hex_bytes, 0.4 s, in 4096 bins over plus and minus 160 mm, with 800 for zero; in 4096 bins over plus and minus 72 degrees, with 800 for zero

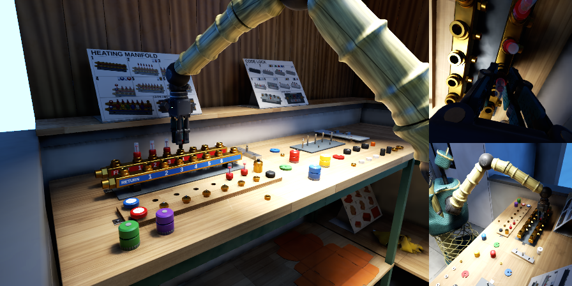R -127 214 917, 0 100 0, -57 0 82, 20. Base. Camera 1218, 0 25 97, 100 0 0

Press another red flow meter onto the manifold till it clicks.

80980B898800800800FF2800800800
